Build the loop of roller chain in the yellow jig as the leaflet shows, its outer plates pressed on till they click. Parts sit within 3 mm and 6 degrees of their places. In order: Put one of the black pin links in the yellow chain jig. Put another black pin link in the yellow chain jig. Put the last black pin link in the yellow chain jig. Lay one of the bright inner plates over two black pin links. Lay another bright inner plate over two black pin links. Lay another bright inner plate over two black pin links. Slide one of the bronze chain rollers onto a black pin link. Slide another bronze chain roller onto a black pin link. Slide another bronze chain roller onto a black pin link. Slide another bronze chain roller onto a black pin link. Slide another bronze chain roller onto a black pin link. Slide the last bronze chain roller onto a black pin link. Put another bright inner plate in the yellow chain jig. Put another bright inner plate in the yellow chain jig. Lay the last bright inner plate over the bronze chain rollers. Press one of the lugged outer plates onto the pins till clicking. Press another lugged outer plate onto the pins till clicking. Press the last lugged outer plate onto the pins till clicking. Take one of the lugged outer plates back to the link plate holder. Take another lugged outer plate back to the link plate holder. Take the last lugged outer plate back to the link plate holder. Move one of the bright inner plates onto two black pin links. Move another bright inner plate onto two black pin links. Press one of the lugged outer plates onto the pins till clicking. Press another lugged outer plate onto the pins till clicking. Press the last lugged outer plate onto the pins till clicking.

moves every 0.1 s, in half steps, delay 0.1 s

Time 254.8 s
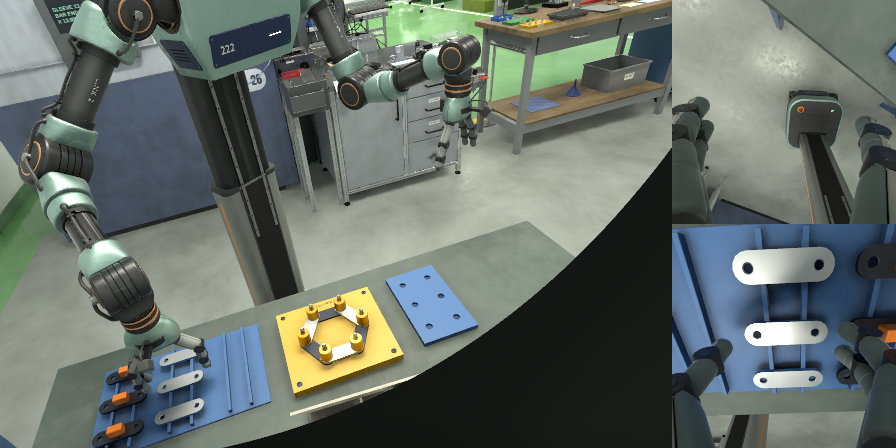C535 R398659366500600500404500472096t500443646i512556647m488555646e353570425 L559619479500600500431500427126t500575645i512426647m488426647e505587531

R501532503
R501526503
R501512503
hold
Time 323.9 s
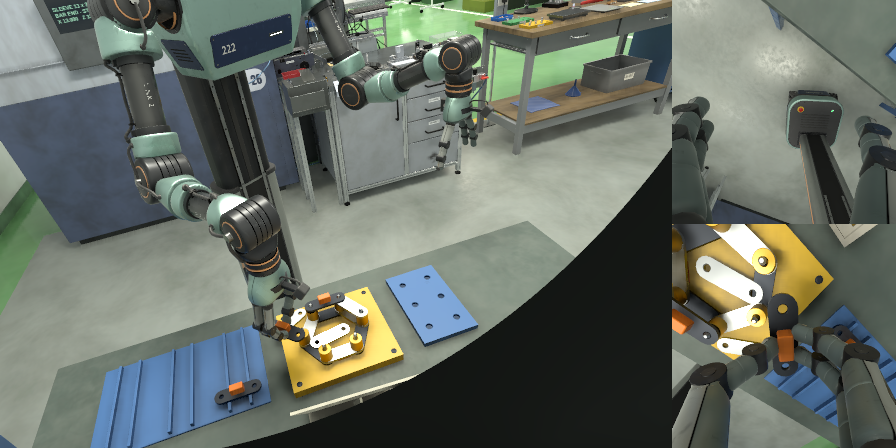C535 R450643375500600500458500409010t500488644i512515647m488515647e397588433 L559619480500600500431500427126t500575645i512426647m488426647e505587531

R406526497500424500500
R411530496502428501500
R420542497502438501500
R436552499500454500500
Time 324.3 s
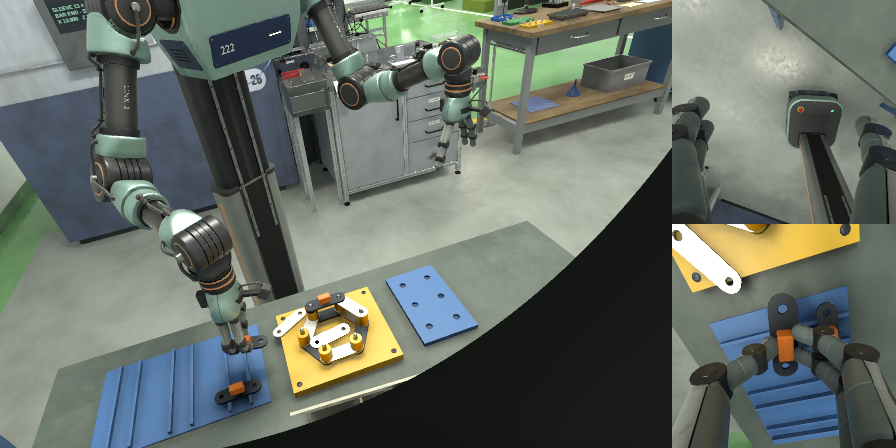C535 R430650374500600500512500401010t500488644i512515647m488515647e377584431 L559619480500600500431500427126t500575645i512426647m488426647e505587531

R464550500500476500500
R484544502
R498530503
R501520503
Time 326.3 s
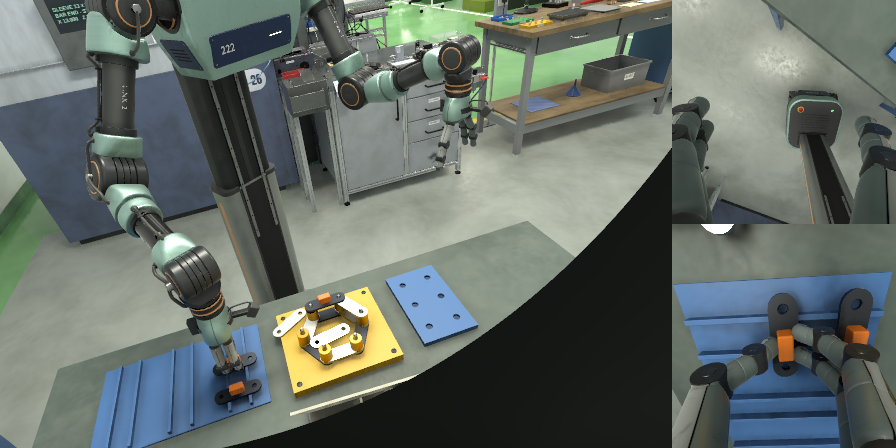C535 R423663374499600500528500404010t500488644i512515647m488515647e374584433 L559619480500600500431500427126t500575645i512426647m488426647e505587531

Rt500488501i500508499m500508499
Rt500486502i500509500m500509500
Rt500491501i500506500
Rt500497500m500502500
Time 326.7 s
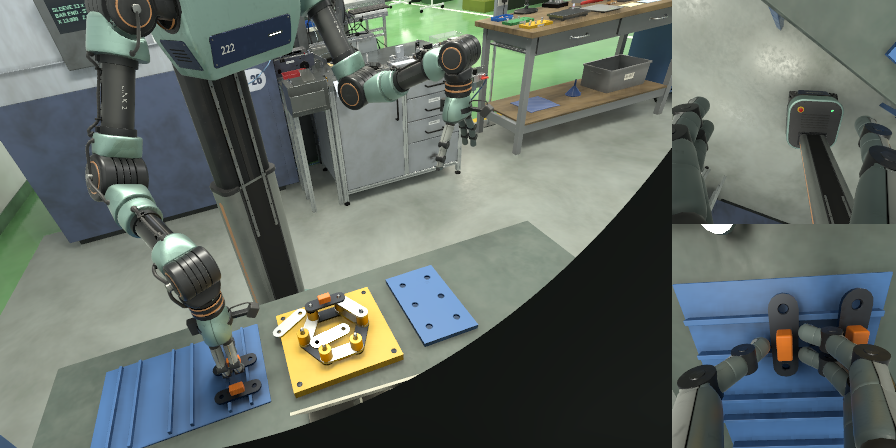C535 R423663374500600500527500404029t500477646i512522646m488522647e374584433 L559619480500600500431500427126t500575645i512426647m488426647e505587531

hold
R499488502t500501500
R499472502
R518462512
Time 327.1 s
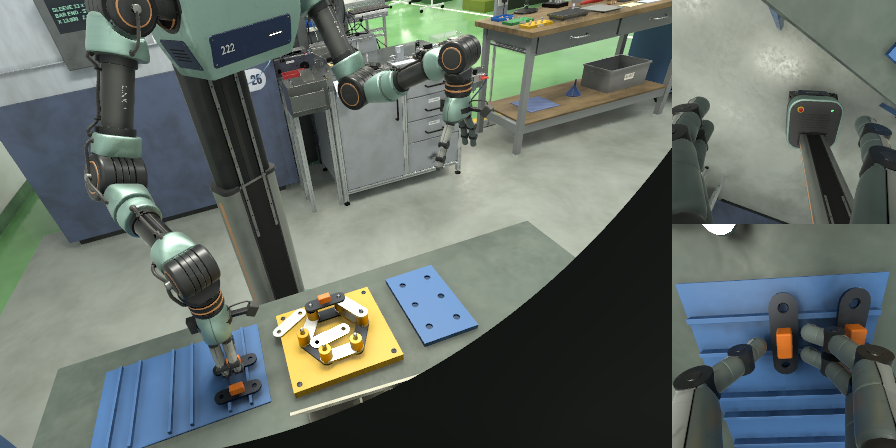C535 R423661374499600500527500404031t500475645i512523646m488523647e373584432 L559619480500600500431500427126t500575645i512426647m488426647e505587531

R546460528
R573462541
R591466551
R598472555
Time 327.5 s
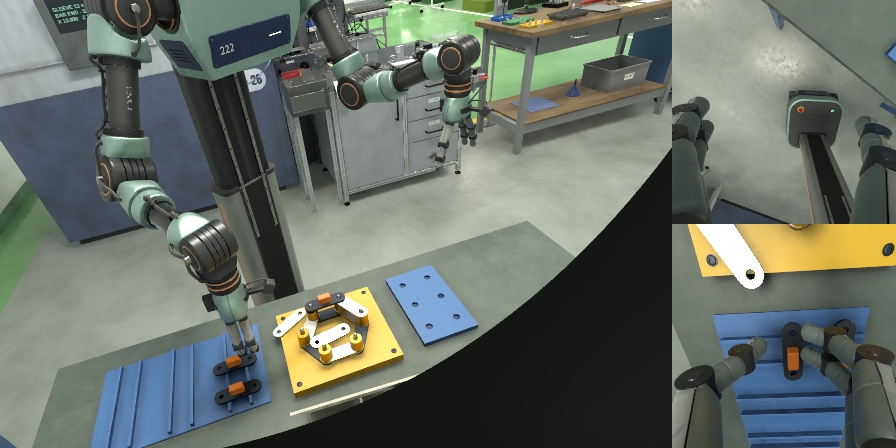C535 R435653380500600500528500404031t500476646i512523646m488523646e377586435 L559619479500600500431500427126t500575645i512426647m488426647e505587531

R599474556
R596476554
R589478550
R577480544
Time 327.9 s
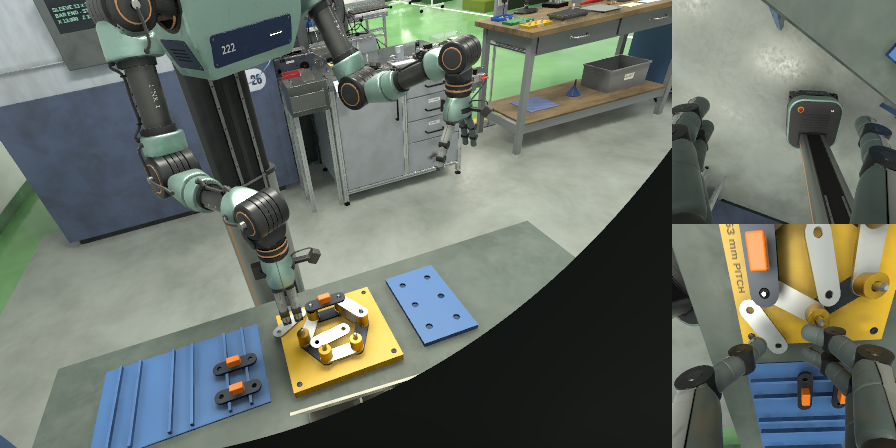C535 R457648392500600500527500404031t500476646i512523646m488523646e396591445 L560619480500600500431500427126t500575645i512426647m488426647e505587531

R561484535
R544488527
R529490517
R515494510
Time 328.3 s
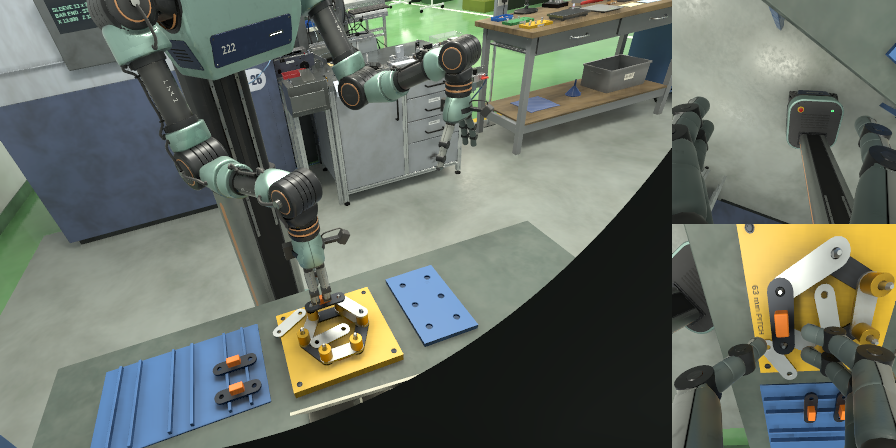C535 R468645398499600500527500404031t500476646i512523646m488523646e411591452 L560619480500600500431500427126t500575645i512426647m488426647e505587531

R504498505
hold
hold
R497500501
R497516501
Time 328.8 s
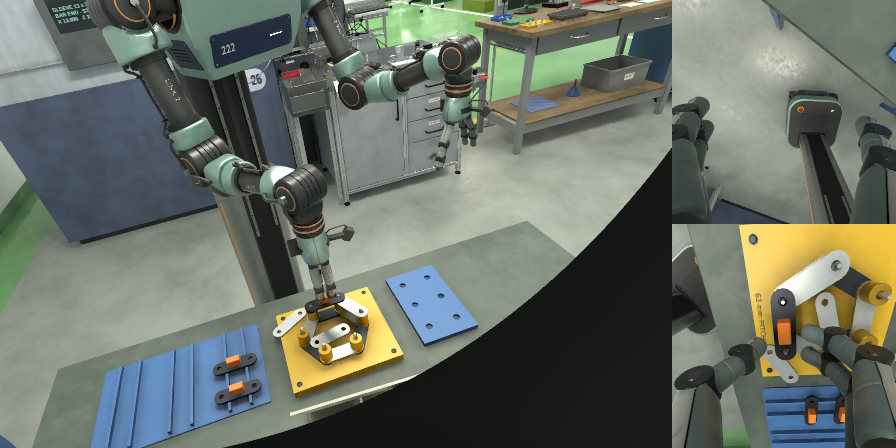C535 R471644399499600500528500404031t500476646i512523646m488523646e413591454 L559619480500600500431500427126t500575645i512426647m488426647e505587531

R497530501
R497534501
R499528502499500497500
R499514502
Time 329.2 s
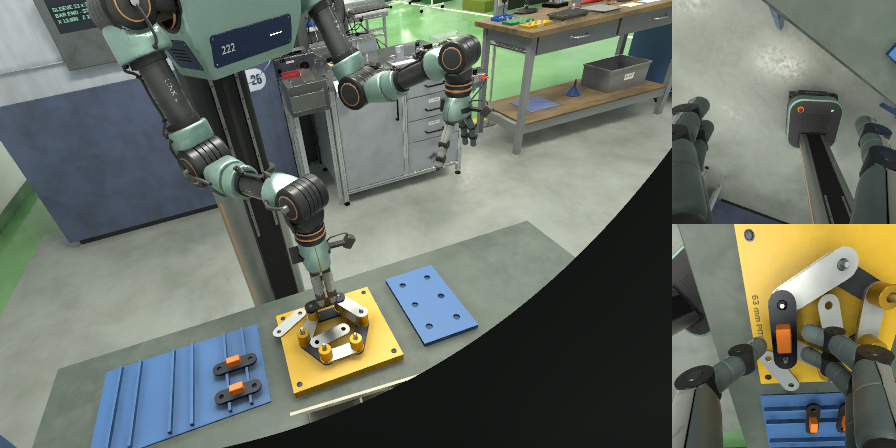C535 R471650399499600500527501404031t500476646i512523646m488523646e412591453 L559619480500600500431500427126t500575645i512426647m488426647e505587531

hold
hold
Rt500505500i500497500m500496500
Ri500496500m500495500
Rt500505500
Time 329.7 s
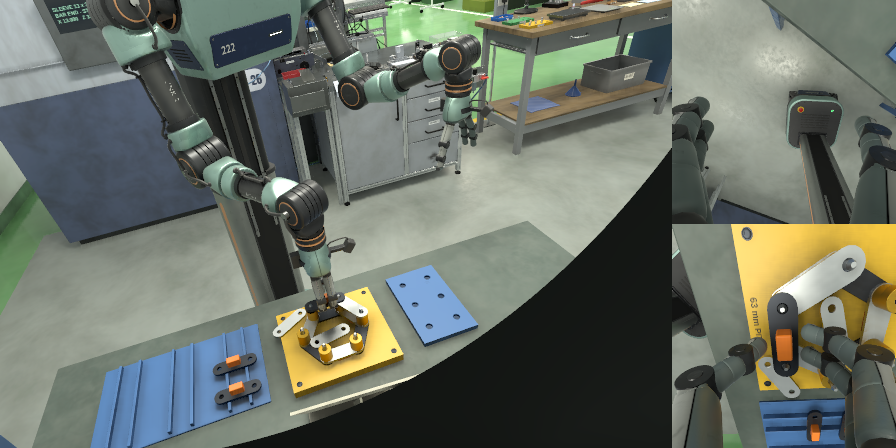C535 R471652399500600500527500404030t500476646i512523646m488522646e412591454 L559619480500600500431500427126t500575645i512426647m488426647e505587531

Rt500505500i500496500m500495500
Rt500505500i500496500m500495500
Rt500505500i500496500m500495500
Rt500505500i500496500m500495500
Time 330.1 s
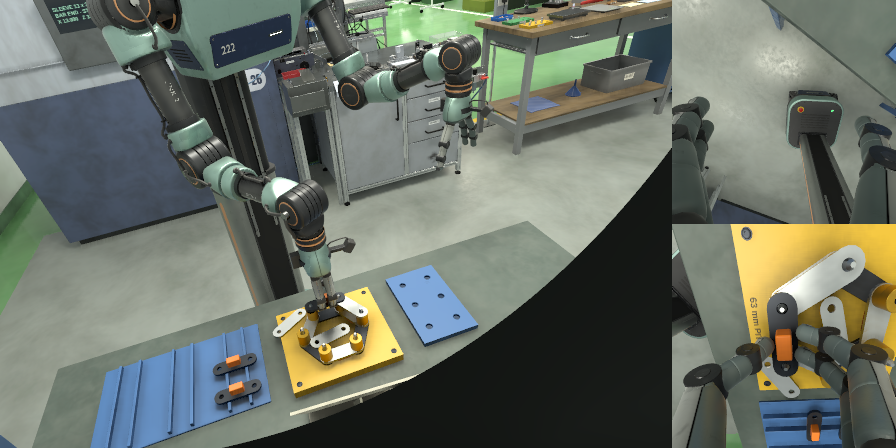C535 R471652399500600500527500404018t500483646i512518646m488517647e412591453 L559619480500600500431500427126t500575645i512426647m488426647e505587531

Rt500505500i500496500m500498500
Rt500500499i500496501m500500499
Rt500502499i500501500m500498499
Rt500512495i500493497m500490497
Rt500522490i500486493m500483494
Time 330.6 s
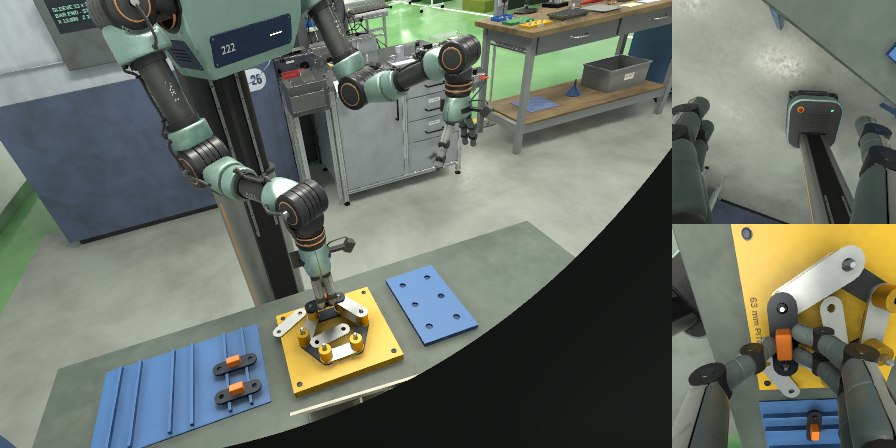C535 R471652399500600500528500404013t500485646i512515647m488515647e412591454 L559619480500600500431500427126t500575645i512426647m488426647e505587531

Rt500528485i500479491m500477490
R497496501i500479490
hold
R499492502t500525486m500476489
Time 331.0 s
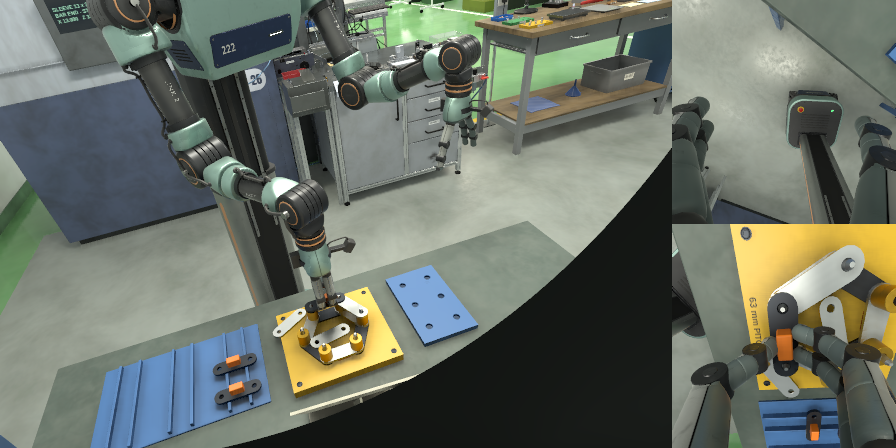C535 R471652399500600500528500404010t500488645i512515647m488515647e412591454 L559619480500600500431500427126t500575645i512426647m488426647e505587531

R499490502
hold
hold
hold
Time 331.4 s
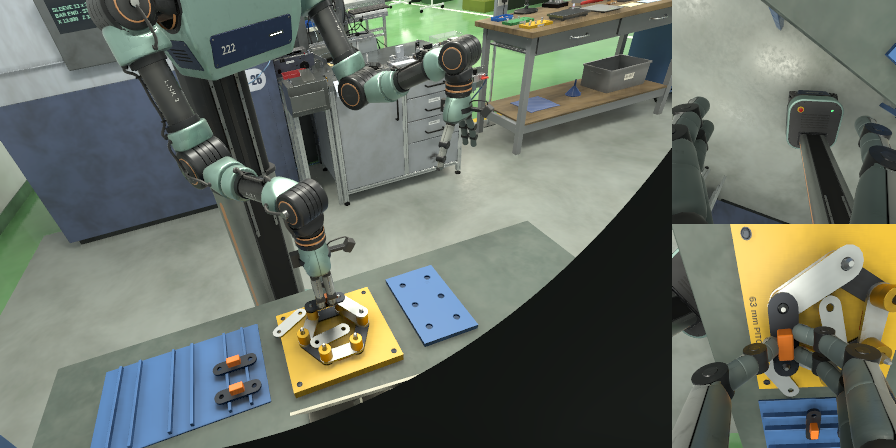C535 R471651399500600500528500404010t500489645i512516647m488515647e412591454 L559619479500600500431500427126t500575645i512426647m488426647e505587531

R499490502i500477489
R499488502
hold
hold
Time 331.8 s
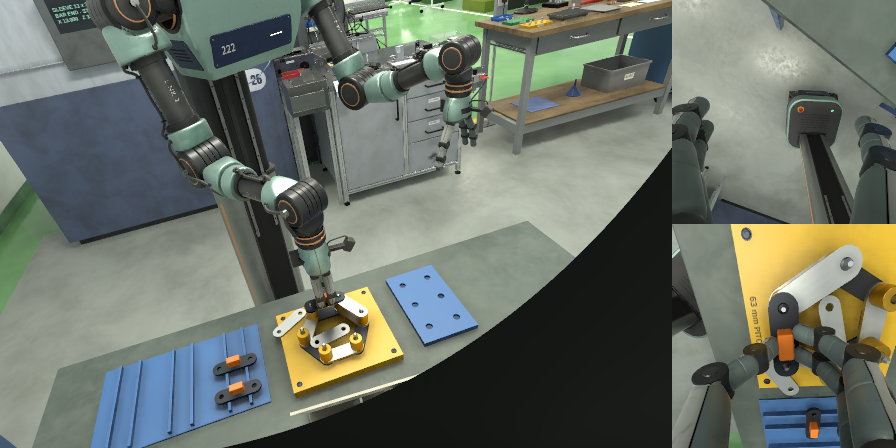C535 R471651399500600500528500404010t500489645i512516647m488516647e412591454 L559619480500600500431500427126t500575645i512426647m488426647e505587531

hold
R498498503
R498502503
R498504503t500523487i500477488m500475488
R499504502
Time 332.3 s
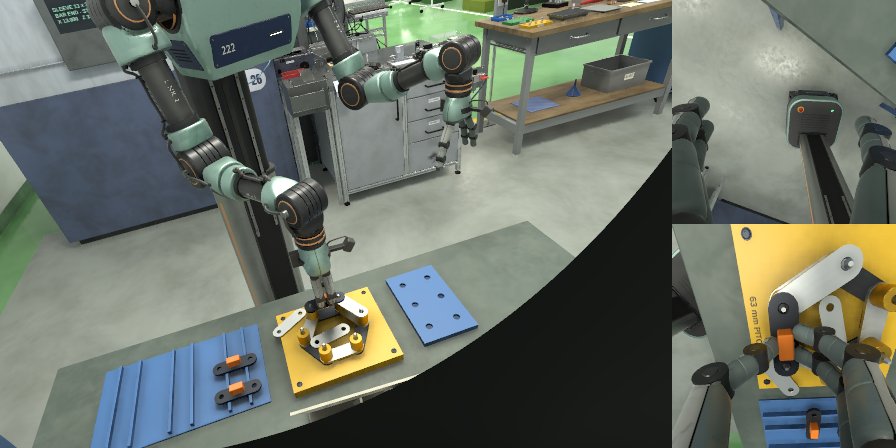C535 R471651399500600500527500404010t500489645i512516647m488516647e412591454 L559619480500600500431500427126t500575645i512426647m488426647e505587531

hold
hold
hold
R498500503502494501500
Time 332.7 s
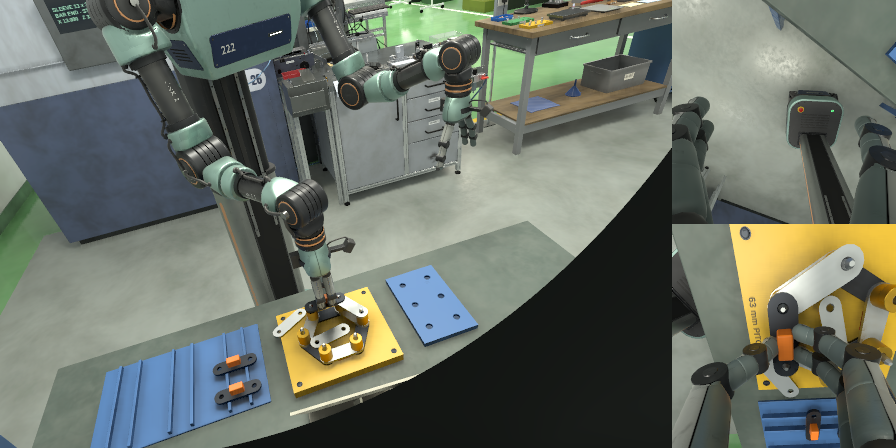C535 R471652399501600499528499404010t500488645i512515647m488515647e412591454 L559619480500600500431500427126t500575645i512426647m488426647e505587531

R498500503502490501500
R498498503502492501500
R498496503503492499500
R499494502501492498500t500525485i500481491m500479490
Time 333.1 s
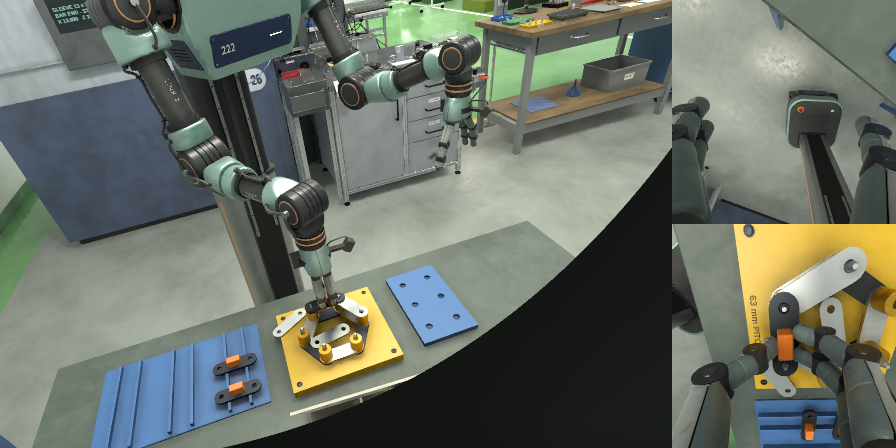C535 R471652399500600499532500405008t500489645i512514646m488513647e412591454 L559619480500600500431500427126t500575645i512426647m488426647e505587531

R499492502500494500500
R499490502500496500500
R499492502500496500500
R499494502500496500500
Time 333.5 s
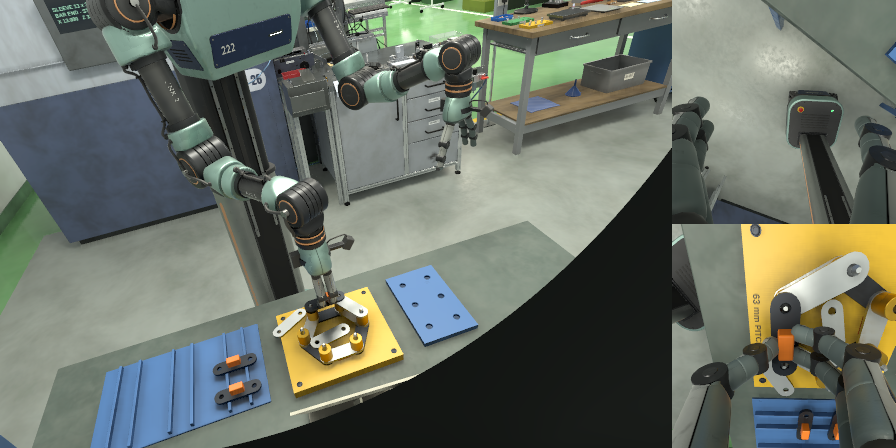C535 R471651399500600500536500407008t500489645i512514646m488513646e412591454 L559619480500600500431500427126t500575645i512426647m488426647e505587531

hold
hold
hold
R499496502500504500500
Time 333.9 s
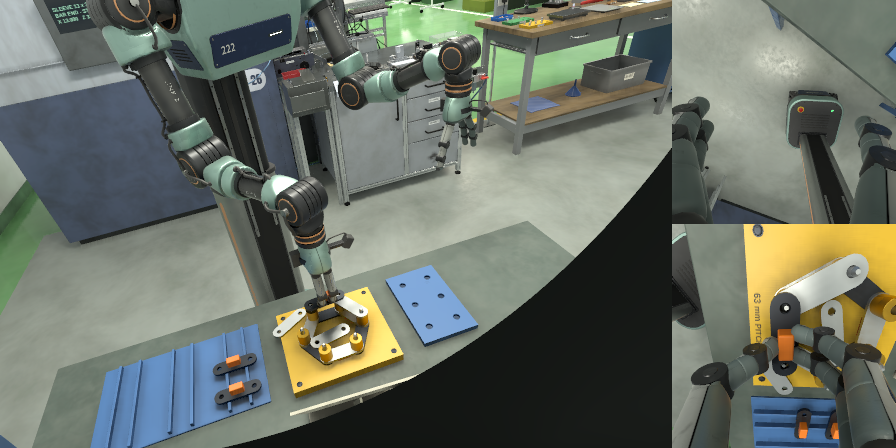C535 R471651399500600500537500407008t500489645i512514646m488513646e412591454 L559619480500600500431500427126t500575645i512426647m488426647e505587531

R499494502500510500500
R497484501500508500500
R493476500
R470476495
